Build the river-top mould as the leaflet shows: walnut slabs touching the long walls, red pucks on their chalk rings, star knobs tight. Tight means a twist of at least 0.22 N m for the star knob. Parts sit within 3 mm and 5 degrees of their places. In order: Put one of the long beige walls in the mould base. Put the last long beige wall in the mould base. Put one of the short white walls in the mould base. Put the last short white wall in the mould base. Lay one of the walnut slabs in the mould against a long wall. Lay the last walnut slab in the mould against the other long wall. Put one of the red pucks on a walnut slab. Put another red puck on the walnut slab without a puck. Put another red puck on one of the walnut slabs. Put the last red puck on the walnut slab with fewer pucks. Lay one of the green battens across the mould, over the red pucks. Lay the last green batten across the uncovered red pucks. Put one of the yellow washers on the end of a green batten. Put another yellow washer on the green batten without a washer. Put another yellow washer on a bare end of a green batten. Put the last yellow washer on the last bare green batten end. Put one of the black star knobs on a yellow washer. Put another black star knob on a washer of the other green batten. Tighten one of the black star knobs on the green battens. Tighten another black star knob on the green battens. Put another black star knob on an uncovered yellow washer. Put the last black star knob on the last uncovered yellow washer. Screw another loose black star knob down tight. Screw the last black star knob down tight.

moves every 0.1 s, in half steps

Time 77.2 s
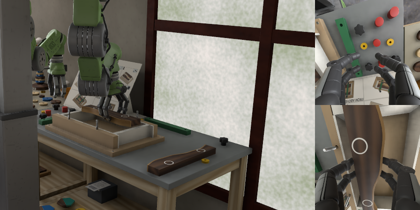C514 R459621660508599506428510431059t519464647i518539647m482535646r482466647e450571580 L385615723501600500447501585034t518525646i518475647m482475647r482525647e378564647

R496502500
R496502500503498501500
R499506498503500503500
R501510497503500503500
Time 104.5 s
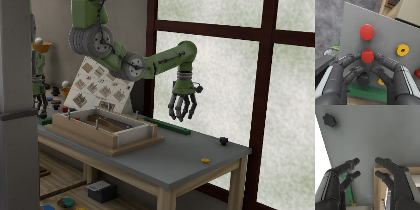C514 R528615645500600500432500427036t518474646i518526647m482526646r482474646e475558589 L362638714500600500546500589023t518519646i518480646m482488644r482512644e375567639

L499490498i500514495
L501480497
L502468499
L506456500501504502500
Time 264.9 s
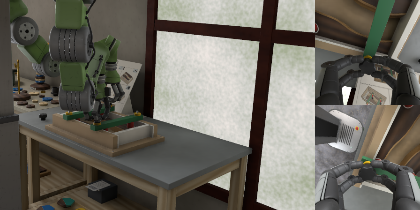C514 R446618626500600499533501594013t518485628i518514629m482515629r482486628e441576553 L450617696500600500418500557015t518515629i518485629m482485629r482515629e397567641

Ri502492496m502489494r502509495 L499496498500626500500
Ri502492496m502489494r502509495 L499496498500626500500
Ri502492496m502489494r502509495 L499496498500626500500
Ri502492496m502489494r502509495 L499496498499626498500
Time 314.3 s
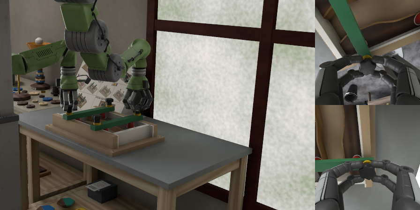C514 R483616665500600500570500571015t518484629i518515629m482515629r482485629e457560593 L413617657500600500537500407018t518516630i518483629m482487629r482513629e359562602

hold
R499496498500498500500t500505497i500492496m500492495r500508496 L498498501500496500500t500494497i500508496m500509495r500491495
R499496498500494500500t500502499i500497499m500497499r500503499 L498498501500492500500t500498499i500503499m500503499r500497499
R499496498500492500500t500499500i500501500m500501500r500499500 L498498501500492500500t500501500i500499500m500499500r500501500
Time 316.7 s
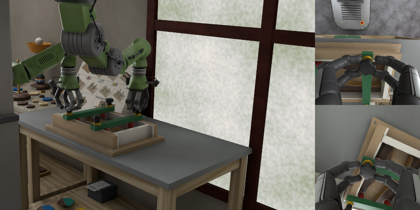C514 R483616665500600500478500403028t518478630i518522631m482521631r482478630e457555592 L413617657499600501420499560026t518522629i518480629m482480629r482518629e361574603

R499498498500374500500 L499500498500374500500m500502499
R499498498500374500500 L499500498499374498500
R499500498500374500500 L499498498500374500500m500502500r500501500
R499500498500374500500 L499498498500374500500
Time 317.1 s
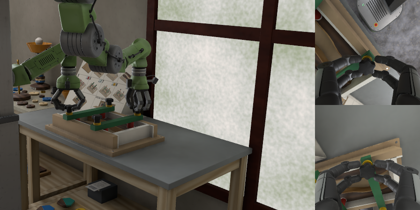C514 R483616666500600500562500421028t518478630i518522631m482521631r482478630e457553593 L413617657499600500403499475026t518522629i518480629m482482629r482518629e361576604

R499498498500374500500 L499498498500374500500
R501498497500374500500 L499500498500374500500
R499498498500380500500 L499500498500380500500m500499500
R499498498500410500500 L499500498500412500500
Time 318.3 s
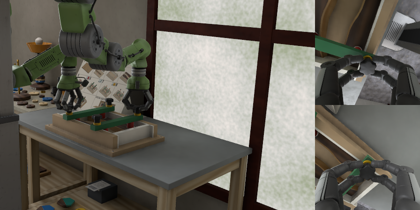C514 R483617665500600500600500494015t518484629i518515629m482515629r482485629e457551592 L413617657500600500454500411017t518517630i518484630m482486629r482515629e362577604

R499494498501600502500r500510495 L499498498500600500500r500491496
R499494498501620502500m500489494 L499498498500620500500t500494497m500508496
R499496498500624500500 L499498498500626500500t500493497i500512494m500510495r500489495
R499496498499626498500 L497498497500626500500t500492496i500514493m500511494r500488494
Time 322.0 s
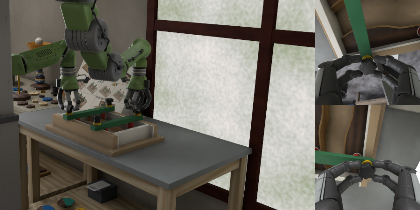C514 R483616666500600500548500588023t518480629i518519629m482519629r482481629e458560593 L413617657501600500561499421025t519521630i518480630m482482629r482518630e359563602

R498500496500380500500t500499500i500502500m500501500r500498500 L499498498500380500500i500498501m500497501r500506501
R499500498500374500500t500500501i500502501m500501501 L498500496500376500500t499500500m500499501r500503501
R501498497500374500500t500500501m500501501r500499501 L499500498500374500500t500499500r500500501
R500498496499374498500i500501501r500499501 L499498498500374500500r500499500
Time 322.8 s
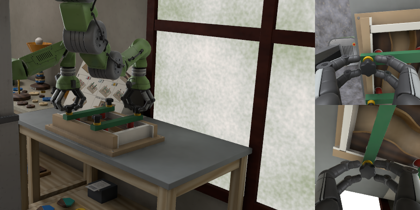C514 R483616665500600500405500531027t518478630i518521630m482522631r482478630e457558592 L413617657500600501567499574029t519522631i518478631m482478630r482523631e359569602

R499498498500374500500 L499498498500374500500
R499496498500374500500 L499500498500374500500
R499498498500374500500 L499500498500374500500
R499498498500374500500 L501500497500376500500
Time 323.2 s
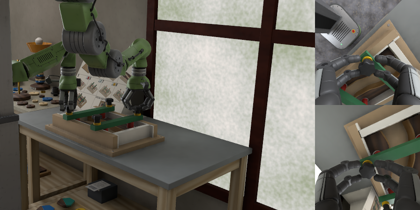C514 R483616666500600500416500446027t518478630i518521630m482522631r482478630e457557592 L413617657500600501484499599029t519522631i518478631m482478630r482522631e360571603

R501500497500374500500 L501498497499376498500
R501498497499374498500 L499498498499374498500
R499498498500374500500 L499498498500374500500
R498498496500374500500 L499500498500374500500
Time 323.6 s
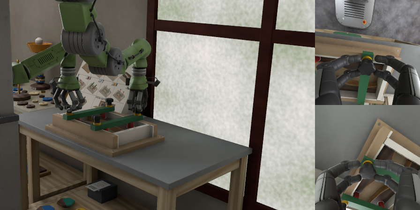C514 R483616666500600500489500401027t518478630i518521630m482522631r482478630e457555593 L413617657500600501414500550029t519522631i518478631m482478630r482522631e360574603

R499500498500374500500e500486500 L499500498500374500500
R499498498502374499500 L499500498500374500500
R499498498500376500500 L501498497500376500500
R501498497500376500500 L499498498500376500500
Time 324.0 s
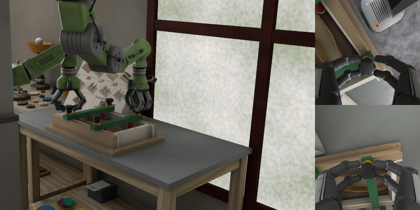C514 R483616665500600500570500429027t518478630i518521630m482522631r482478630e457553592 L413617657499600500406500465029t519522631i518478631m482478630r482522631e361575604

R499498498500374500500 L499498498499374498500
R499498498500380500500 L499500498499380498500
R499500498500410500500 L499500498500410500500
R499498498500448500500t500503500i500498500m500497500r500502500 L499498498500448500500t500497500i500503500m500503500r500497500
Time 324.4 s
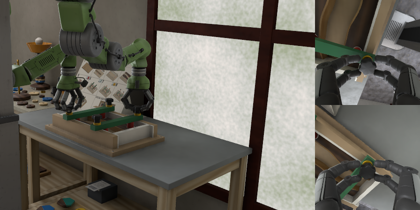C514 R483616666500600500600500500027t518478630i518521630m482522631r482478630e457551593 L413617657500600499460500408029t519522631i518478631m482478630r482522631e361577604

Rt500509500i500492500m500492500r500508500 Lt500492500i500508500m500508500r500492500
R499498498500498500500t500502500i500497500m500497499r500503500 L499498498500498500500t500497500i500504500m500503500r500497500
R500498496500506500500t500501499i500496498m500496498r500504498 L499500498500506500500t500499498i500504498m500503498r500497498
R501498497500508500500t500504497i500492496m500491495r500508495 L499500498500508500500t500497496i500507495m500506496r500494496
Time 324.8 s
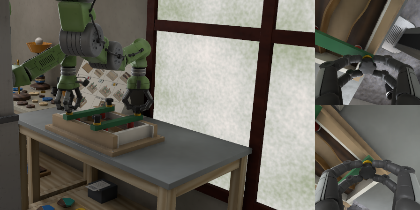C514 R483616665500600500600500508019t518482630i518517630m482518630r482482630e457550593 L413617657500600499466500406022t519519631i518481631m482483630r482517630e361577604

R499498498500514500500t500509495i500487493m500486492r500513493 L499500498500514500500t500497497i500505496m500504497r500496497
R499498498502524499500t500505497i500493496m500493496r500507496 L499498498500524500500t500497498i500506497m500504498r500496498
R499496498502560499500m500494497r500507497 L499498498502560499500t500496498i500507497m500504498r500495498
R499496498500600500500 L498498496502600499500i500508496
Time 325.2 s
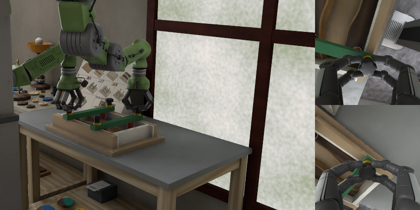C514 R483617665500600500599500486016t519484629i518515629m482515629r482484629e457551592 L413617657500600500447500415020t519518629i518483629m482486628r482515629e361576604

R499496498500622500500t500505497i500493496m500493496r500508496 L498498496500622500500t499495498m500505498r500494497
R499496498502626499500t500506497i500491495m500491495r500509495 L499498498500626500500t499495498i500510495m500507497r500493497
R499496498502626499500t500507496i500490494m500490494r500511494 L498498496500626500500t500494497i500512494m500508496r500492496
R499496498502626499500 L498498496500626500500m500509496r500492496
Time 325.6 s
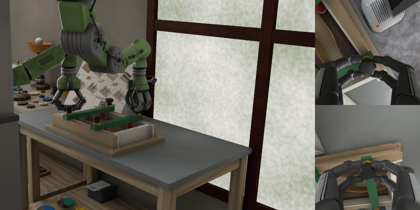C514 R483617665500600500554500416015t519484629i518515629m482515629r482484629e457554592 L413617657500600500401500486019t518517629i518483629m482486628r482514628e361575604

R499496498500626500500 L498498496500626500500
R499496498500626500500 L497498497502626499500t500494497
R501496497500626500500i500489494 L497498497502626499500
R501496497502624499500 L497498497500624500500
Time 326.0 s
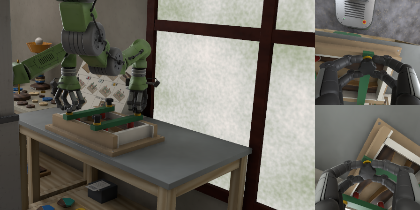C514 R482617665500600500468500405015t519484629i518515629m482515629r482484629e457555592 L413618657500600500426500568018t519516629i518483629m482486628r482514628e361573603

R501496497502626499500 L497498497500626500500m500509495
R501496497500626500500 L495498498502626499500
R501496497500626500500 L495498498502626499500i500513493
R501496497500626500500 L495498498502626499500
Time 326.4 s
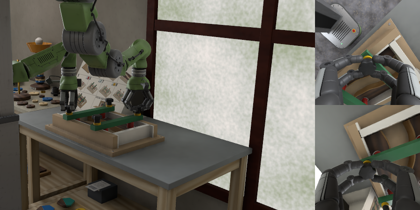C514 R482617666500600500407500464015t519485629i518515629m482515629r482485629e457557592 L413618657500600500506500600018t519516629i518483629m482486628r482514628e360571603

R501496497500626500500 L495498498500626500500
R501496497500626500500 L496498500500626500500i500512494
R501496497500626500500 L496498500502624499500m500508496
R499496498500626500500 L496498500502626499500
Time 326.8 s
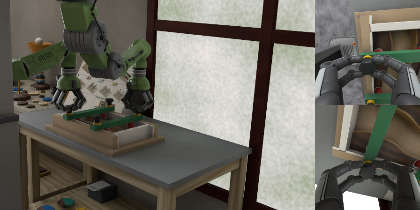C514 R483617666500600500413500550014t519485629i518515629m482515629r482485629e457558592 L413618657500600500581500559017t519516629i518484629m482487628r482514628e360569602

R499496498500626500500 L496498502502626499500
R499496498500626500500 L496498502500626500500
R499496498502626499500 L496498502500626500500
R499496498502626499500 L498498501500626500500
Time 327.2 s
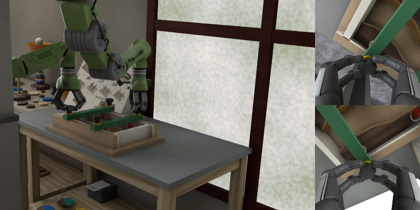C514 R483617666500600500484500599013t519485629i518514629m482515629r482486629e457559593 L413618657500600500597500474017t519517629i518484629m482487628r482515629e359566602

R499494498500626500500 L498498501500626500500
R499494498500620500500 L498498501500620500500
R499498498500470500500 L499498498500470500500
hold
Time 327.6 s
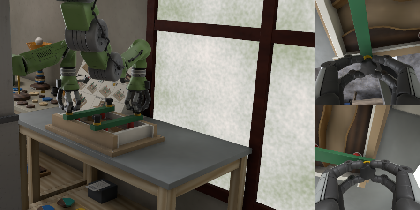C514 R483617666500600500536500593013t519485628i518514628m482514628r482485629e457560593 L413618657500600500570500428016t519517629i518485628m482488628r482514628e359564602

Rt500505498m500491496
Li500509495
hold
R499498498502502499500 L499500498500502500500
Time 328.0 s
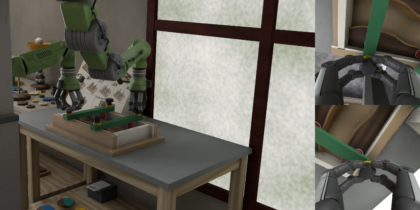C514 R483617666500600500515500599012t519486628i518514628m482513629r482485629e457559593 L413618657500600500584500445016t519517629i518485628m482487628r482514628e359564602

R499498498502512499500 L499500498500512500500
R498498496500522500500 L499498498500522500500
R499498498500528500500 L499498498500528500500
R499498498500530500500 L499500498500530500500t500495497i500508496m500505497r500494497
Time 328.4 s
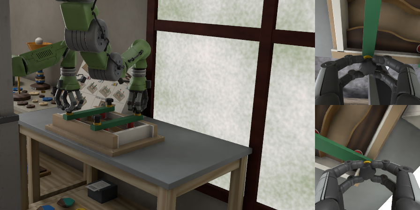C514 R483617666500600500528500596012t519485628i518514628m482514629r482486628e457560593 L413618657500600500576499435016t519517629i518484628m482488628r482514628e359564602

R499498498500530500500 L499500498500530500500t499494496i500510495m500506496r500492496
R499498498500526500500 L499498498500526500500m500505497r500491496
Lt500495497
hold
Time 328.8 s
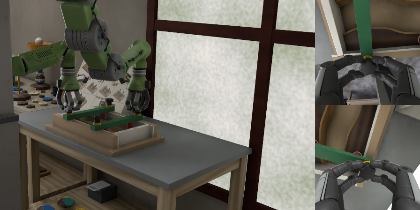C514 R483617666500600500542500591012t519485629i518513628m482514629r482486628e457560593 L413618657500600500565499424017t518516629i518484629m482488627r482515628e359563602

L499498498500504500500
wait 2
Rt500504498i500495497m500494497r500506497 Lt500496498i500507497m500503498r500494497
Rt500501499i500499499m500498499r500501499 L499498498500502500500t500499500i500502500m500501500r500498500
Rt500499500i500501500m500501500r500499500 Lt500501500i500499500m500499500r500501500
R498494496t500499500i500501500m500501500r500498500 L499496498t500502500i500499500m500498500r500501500
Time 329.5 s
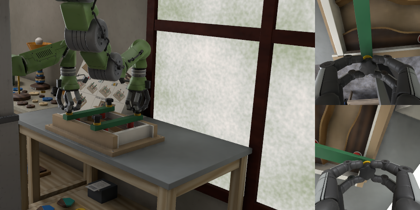C514 R483617666500600500542500591014t519484629i518514629m482516629r482486629e457560593 L413617657501600500565499424019t519517630i518483629m482488628r482516629e359563602

R498476496t500498500i500502500m500501500r500498500 L501480497t500502499i500499499m500498499r500502499
R500458496t500497500i500502500m500501500r500498500 L500464500t500502499i500498499m500497499r500502499
R503442486t500494500i500506498m500504499r500494499 L504460509503498501500t500505500i500494500m500493499r500506500
R502450462t500495501i500506500m500505500r500493500 L505470522503492501500t499505501i500495501m500491501r500506501
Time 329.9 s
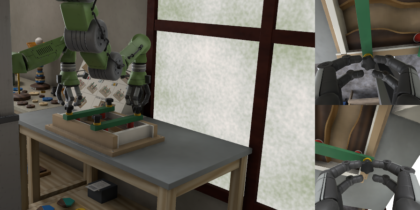C514 R483610665500600500543500590022t519480629i518518629m482519629r482482629e457559592 L413612658500600500565500424025t519521629i518480629m482484628r482519628e360562602

R503470436t500496502i500506501r500494501 L511478547501484502500m500493503r500505502
R507484414 L517480571500476500500i500499501
R510492390m500501501r500499501 L518478594500468500500t500500501
R512490373m500501501 L509476609500460500500
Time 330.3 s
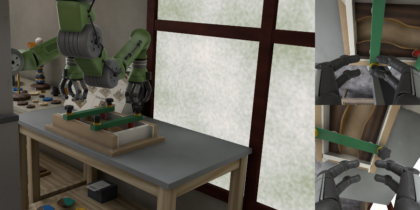C514 R484605649500600501544499590031t519476631i518523630m482523630r482476630e455564580 L416608671500600500576500435032t518524630i518476630m482477630r482524630e369561612

R509490366498500501500 L485470604500454500500m500499500
R507490367 L456468590502452499500
R508490380 L428470567503454501500
R506492396 L414472547503458501500
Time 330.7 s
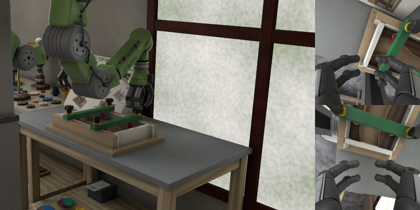C514 R486603623500600502544498590031t519476631i518523630m482524631r482476630e450568560 L409603690500600499593500463032t519524631i518476630m482476630r482524630e375559624

R506494422 L422478531503466501500
R503498446 L439488521501476502500e490486502
R504500472 L464504513501486502500
R502502488 L483516505
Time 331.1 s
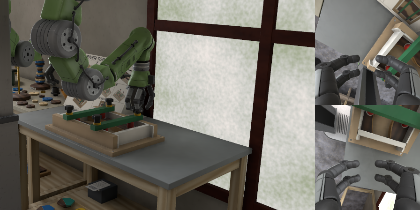C514 R487602612500600501544499590031t519476631i518523630m482524631r482476630e446567552 L396600696500600500598500481032t519524631i518476630m482476630r482524630e373556625

L494514500500498500500
hold
hold
hold
